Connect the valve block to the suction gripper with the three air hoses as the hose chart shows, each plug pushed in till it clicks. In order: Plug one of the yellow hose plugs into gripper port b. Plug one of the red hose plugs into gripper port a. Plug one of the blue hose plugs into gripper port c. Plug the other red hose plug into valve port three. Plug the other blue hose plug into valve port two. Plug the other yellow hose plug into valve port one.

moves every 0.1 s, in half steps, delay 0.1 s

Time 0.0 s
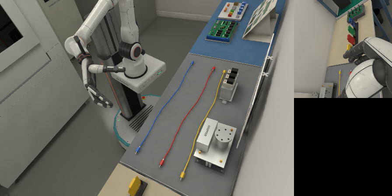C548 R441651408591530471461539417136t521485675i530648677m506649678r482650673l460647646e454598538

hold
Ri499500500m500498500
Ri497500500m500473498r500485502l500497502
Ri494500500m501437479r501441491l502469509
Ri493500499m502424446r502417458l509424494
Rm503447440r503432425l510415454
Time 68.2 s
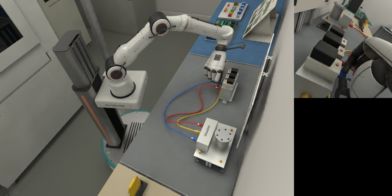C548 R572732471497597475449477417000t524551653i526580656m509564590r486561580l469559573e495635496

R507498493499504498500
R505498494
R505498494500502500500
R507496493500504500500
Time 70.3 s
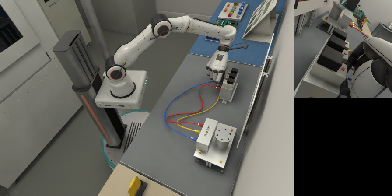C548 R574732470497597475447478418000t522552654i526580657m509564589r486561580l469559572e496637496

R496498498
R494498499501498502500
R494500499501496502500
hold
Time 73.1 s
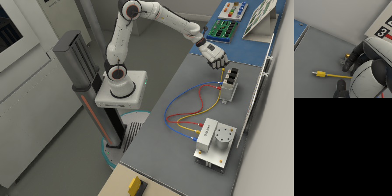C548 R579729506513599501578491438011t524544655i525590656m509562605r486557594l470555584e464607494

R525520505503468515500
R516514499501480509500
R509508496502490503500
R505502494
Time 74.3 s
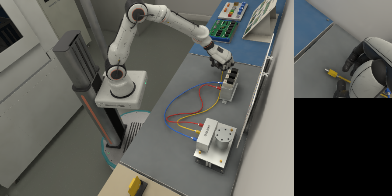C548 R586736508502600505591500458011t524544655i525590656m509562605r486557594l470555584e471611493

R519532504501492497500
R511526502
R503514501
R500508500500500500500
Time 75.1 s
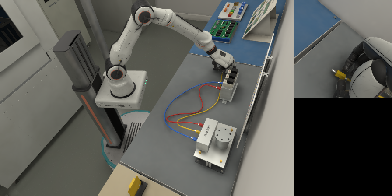C548 R589743509502600505592500462011t524544655i525590656m509562605r486557594l470555584e476615494

hold
Rt500503500i500497500
Rt500505500i500495500
hold
Rt500503500i501495500
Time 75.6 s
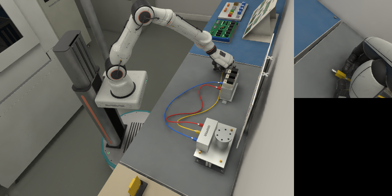C548 R589743509502600505592500462005t524548655i525586657m509562605r486557594l470555584e476615494

Rt500502500i501495500
Rt500502500i501495500
Rt500503500i500495500
Rt500501499i500498499
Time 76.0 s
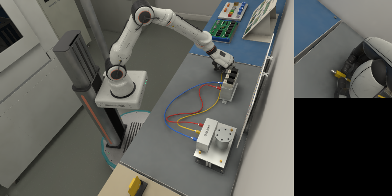C548 R589743509502600505592500462001t524550655i526581657m509562605r486557594l470555584e476615494

R499496498t500502498i500497498m500500497r500501497l501501498
R498484497t501504498i501495498m500500496r500500496l501501497
R496470498m500500496r500500496l500501497
R485462503499510498500t501505498i501496498m500500496r500501496l500500497
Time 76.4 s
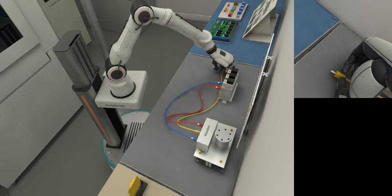C548 R589740509502600505592500462000t524550654i526580657m509562601r486557590l470556582e475614494

R475460505497524495500t501506498i501495497m500500496l500500497
R463466503497536495500t501507498i501494497r499501497l500501497
R457474498495544493500t501507497m500500497r499501497
R457480494494548495500
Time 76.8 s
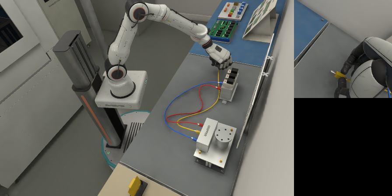C548 R582733509507600502580495440000t525550655i526580657m509562597r486559586l469557578e468610496

R457486491494548495500t501508497i501492496m500501497r500501498l501500498
R459490487494546495500
R460492484494548495500t501509496i502491495m500501498r500501497l501501498
R463492482494548495500
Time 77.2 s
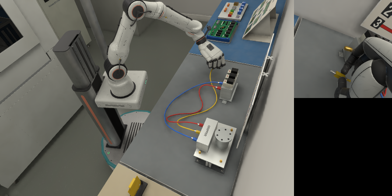C548 R574730506512599494553489416000t524551655i526580657m509563594r486559584l470558576e467611500

R463494482494548495500t501510496i502490495m500500498r500501498l500501498
R465496481494548495500
R466498480495548496500t501511495i501489494m500500497r500501498l500500498
R470500477495548496500
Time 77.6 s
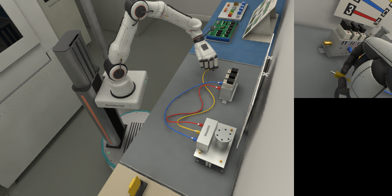C548 R567729501514598486519484403000t524551655i526580657m509563592r486560582l469559574e470613504

R471500476494550495500
R473502475494550495500m500501499r499501498l500501499
R475504474494550495500
R481506472494548495500
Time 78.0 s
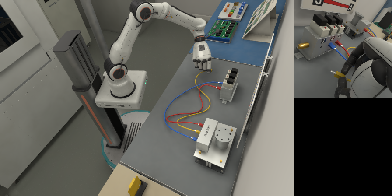C548 R561729496512597477481480404000t524551655i526580657m509564590r485561580l468559572e476618506

R487508470495546496500
R498512470496538498500
R511514470496526498500
R516508477499514498500
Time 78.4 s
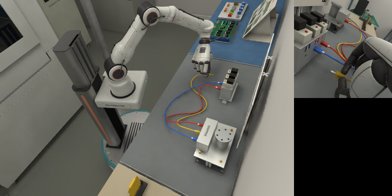C548 R561732490508595471455478414000t524551655i526580657m509564590r485561579l468560572e484625506

R516502484
hold
R501498497
hold
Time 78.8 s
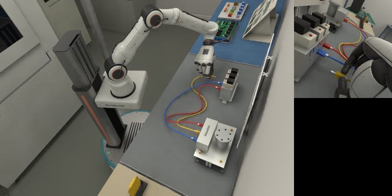C548 R563732488507595471453478415000t524551655i526580657m509564590r485561579l468560572e486627505

R499498498499500498500
hold
hold
R508496494501502502500
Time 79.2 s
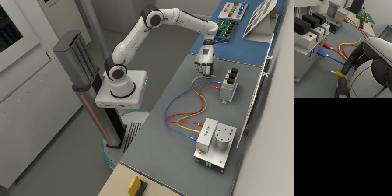C548 R564732488508595471453478415000t524551655i526580657m509564590r485561579l468560572e486627505

R523492487503504505500
R537490479506506508500
R545492476506508508500
R538494478505508507500
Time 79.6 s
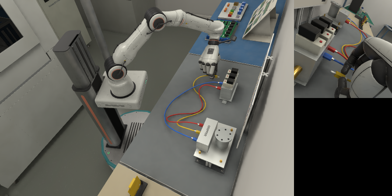C548 R571731484501596474450478416000t524551655i526580657m509564590r485561579l468560572e492634503

R531496481
R521496485
R515498490
R510498493
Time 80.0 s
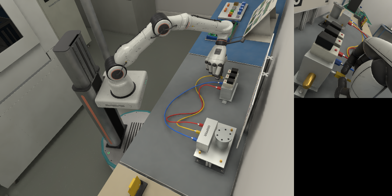C548 R576731482499597474449477417000t524551655i526580657m509564590r485561579l468560572e496639502

R508498494
hold
hold
hold
R502498496t503517491i504483489r500500501l501499501
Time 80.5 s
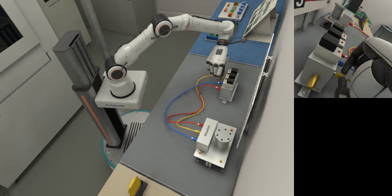C548 R577731481499597474449478417000t524551655i526580657m509564590r485561579l468560572e497640501

R504498495t503524487i505477485
R505496494500500500500r500500499l501500500
R508496494t504524486i502476484r500500499
R507498493500502500500
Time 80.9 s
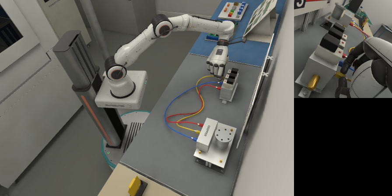C548 R578730481499597474449478417000t523552655i526580657m509564590r485561580l469559573e498641501

R509498492m500500499
R509500492499502498500
R510498490499502498500
R514498488500502500500
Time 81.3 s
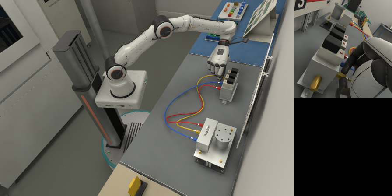C548 R579731480499597474447477418000t522552654i526580657m509564589r486561580l469559572e499643501

R515498487500502500500
R517498486
R517498486499500498500
hold
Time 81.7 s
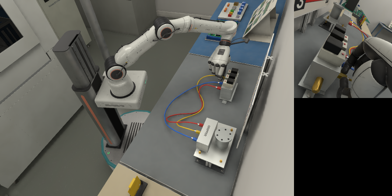C548 R580731480499597474445478419000t520553654i526581657m509564589r486561580l469559572e500645501

hold
R512498489
hold
hold
R505498494501496502500
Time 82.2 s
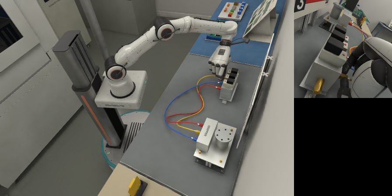C548 R580731479499596474445478420000t519553654i526581657m509564589r486561580l469559572e500645501

R499498496501492502500
R498498497
R498500497501496502500
R502500496501500502500
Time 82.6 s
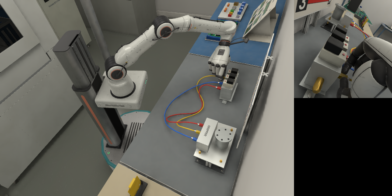C548 R580731479500596474448478418000t520552654i526580657m509564589r486561580l469559572e499642501

R505500494
R507500493500504500500
R510500490500504500500
R512500492500502500500
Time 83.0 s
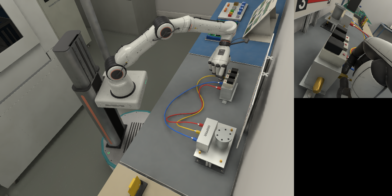C548 R580731479499597474446478419000t520553654i526581657m509564589r486561580l469559572e500645501

R512498492
R511496495
R513496494
R513494494
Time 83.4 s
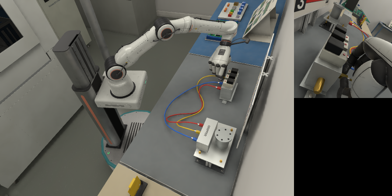C548 R581731480499597474445478420000t520553654i526581658m509564589r486561580l469559572e500646501

R512494492
R510494490
hold
R512496489
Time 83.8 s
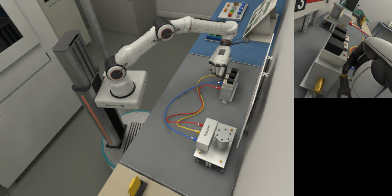C548 R581731479499597474445478420000t520553654i526581658m509564589r486561580l469559572e500645501

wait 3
R509496492
R507496493500496500500
R505496494
R504496495501496502500
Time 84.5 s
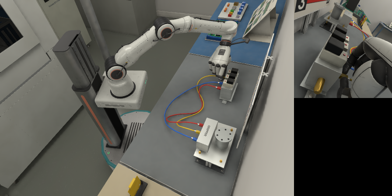C548 R581731479500597474446478419000t520553654i526581658m509564589r486561580l469559572e500644501

R502496496501496502500
R498496497501496502500
R496496498501496502500
R497496499500496500500
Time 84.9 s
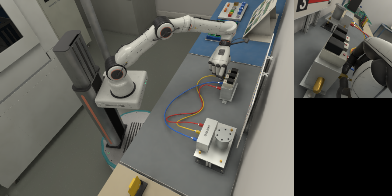C548 R580731479499597474448478418000t521552654i526580657m509564589r486561580l469559572e499643501

R497496499
hold
R497496499501500502500
hold
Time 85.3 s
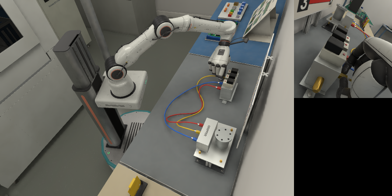C548 R580731479500597474449478417000t521552654i526580658m509564589r486561580l469559572e498642501

hold
Rt505518491i504481489
Rt501506497i501493497
Rt500499500i500501500
hold
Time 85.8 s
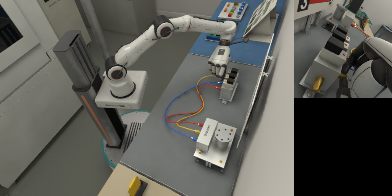C548 R580730479499597474449478417000t521551655i526581658m509564589r486561580l469559572e498642501

Rt500498500i500502500
Rt500498500i500503500
Rt500494500i499507499m500499503r500499502l500499502
Rt502493500i499507499m500499508r500500505
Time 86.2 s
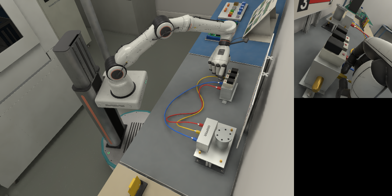C548 R580730480499597474449478417005t521548655i525585657m509564589r486561580l469559573e498642501

Rt502496500m500499508r500498505l501497507
Rt503498500m499500509r500495506l501499504
Rm499499508r500497506l501498507
Rt501500500m500500503r500498505l501499506
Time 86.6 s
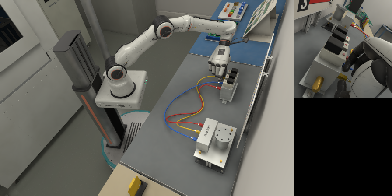C548 R580730480499597474449478417011t524544655i525590657m509563600r486557587l469557578e498642501

R496498498m500500503l501498504
R491498501m500500503r500500503l501500502
R488498504m500500503
R491498504m500500502r500501502
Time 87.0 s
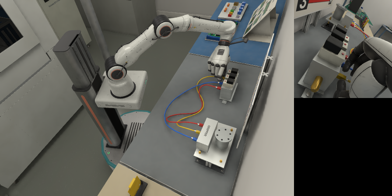C548 R579731480499597474449478417011t524544655i525590657m509562605r486556592l470555584e498641501

Rl500500501
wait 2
R496498498t500505500i501495500
R495496496
Ri500494500
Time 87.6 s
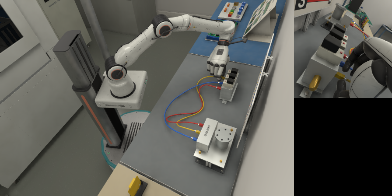C548 R579731480499597474449478417009t524545655i525589657m509562605r486557593l470555585e497641501

Rt500502500i500494500
Rt500497500i500494500
Ri501494500
Ri501494500
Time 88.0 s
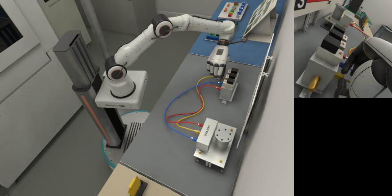C548 R578730480499597474449478417003t524547655i526581657m509562605r486557593l470555585e497641501

Ri501494499
Rt500504499i500498498l501500499
Rt501507498i501496496m500500497r500501497l501501497
Rt501510497i501493495m500499495r500500496l501500496
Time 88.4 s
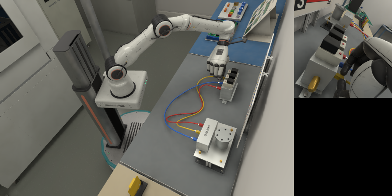C548 R578730480499597474449478417002t524546655i526578657m509562605r486557593l470555584e497641501

Rt501512495i502489494r500500496l501500496
Rm500500495r500500496l501501496
Rt501513494i502488494m500500495r500500496l501501496
Rm500500496r500501496l500501497
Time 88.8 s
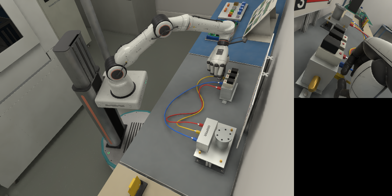C548 R578730480499597474449478417001t524547655i526578657m509562599r486557588l470557579e497641501

Rm500500496r500501496l500501497
Rm500500496r500501496l500501497
Rm500500496r500501496l500501497
Rt501511495i502490495
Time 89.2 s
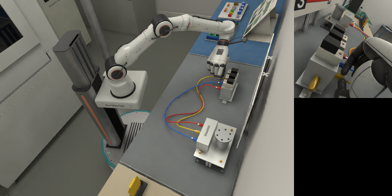C548 R578730480499597474449478417001t524547655i526578657m509561593r486558582l470558575e497641501

Rt501505498i501496498m500501500r500500501l500500501
Rt500499500i500501500m500500502
hold
Rt500497500i500502500r500500501
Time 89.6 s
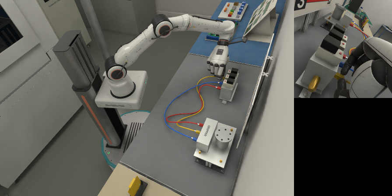C548 R578730480499597474449478417002t524547655i526579657m509561593r486558583l469558575e497641501

Rt500497500i500503500m500500501
Rt500495500i499506500m500500502r500500502l500499502
Rt500498500i499507500m500500506r500499506l501498505
Rt500501500m500500508l501498505
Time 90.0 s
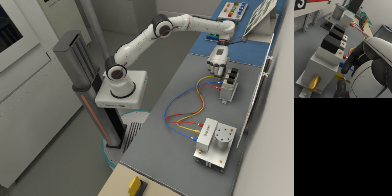C548 R578730480499597474449478417009t524543655i526584657m509561595r487558585l469557577e497641501

Rt500503500m499500508r499500506l501499506
Rm499500503r499501504l500500502
R498500501m500501503r500500503l500500503
R498502501m500501502r500500502
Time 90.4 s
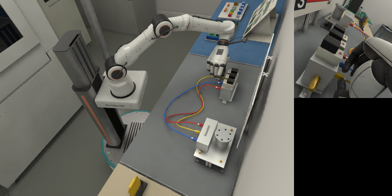C548 R578730480499597474449478417008t524545655i525588657m509561603r486557592l470556583e497641501

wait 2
R499498498
hold
Rt500502500i500498500
Rt500505500i500494500
hold
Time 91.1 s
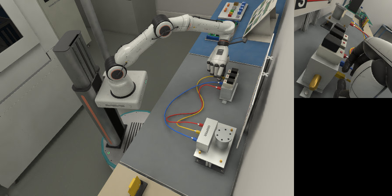C548 R579731481499597474449478417007t524546655i525587657m509562605r486557593l470556584e498641501

Rt500504499i501494499
Rt500503499i501494499
Rt500503500i501494500
Rt500501499i500497498
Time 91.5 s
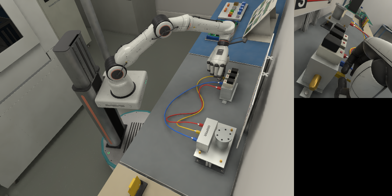C548 R579731481499597474449478417000t524551655i526581658m509562605r486557593l470556584e498641501

Rt501505496i501493495m500500496r500501497l501500497
Rt501509495i502490493r500500496
Rt501510495m500500495r500500496l501501496
Rt501511495i502489494m500500495r500500496l501501496
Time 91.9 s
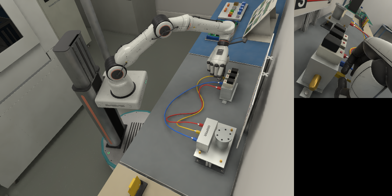C548 R579731480499597474449478417000t524550654i526580657m509562601r486557590l470556581e498641501

Rr500500496
Rm500500496r500501496l500501497
Rt502512495i503487493m500500496r500501496l500501497
Rt503520491i504481489m500500496r500501496l500501497
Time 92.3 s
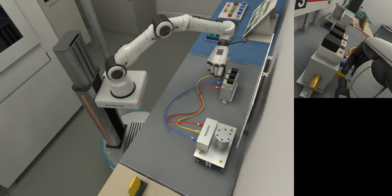C548 R579731480499597474449478417000t524550654i526580657m509562596r486557586l470557578e498641501

R498496497t504524488i505477485m500500496r499501496l500501497
R499496496t503524487i504476484m500501497l500501497
R501496494500502500500t504524487m500501497r499502498
R504496495i505475484m500502498
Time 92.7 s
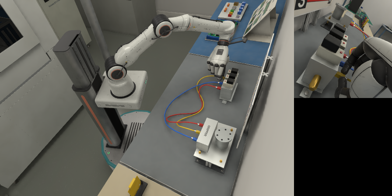C548 R579731480499597474449478417000t524551654i526580657m509562591r486559581l469559574e497641501

R507498493r500502499
R509498492499502498500
R509498492
R509498492
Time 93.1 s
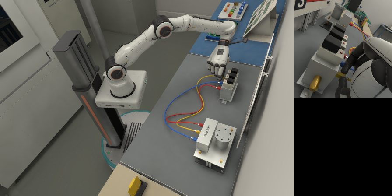C548 R579731480499597474447477418000t523552654i526580658m509564589r486561580l469559572e498643501

hold
R507498493500500500500
hold
hold
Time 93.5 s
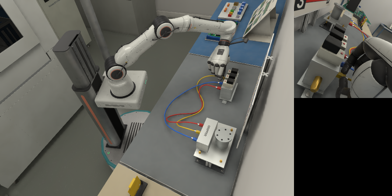C548 R579731480499596474447477418000t522552654i526580658m509564589r486561580l469559572e499643501

R506498491
R506498491500500500500
R509496489500502500500
R511496488
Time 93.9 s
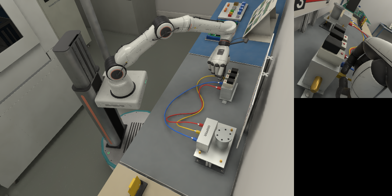C548 R579731480499597474446477419000t522552654i526580658m509564589r486561580l469559572e499644501

R513498486
R515498487
R514498488500500500500
hold
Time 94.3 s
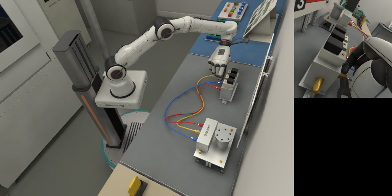C548 R580731480498596474445477419000t520553654i526580658m509564589r486561580l469559572e500645501

hold
hold
hold
R512500489
R510502490500500500500
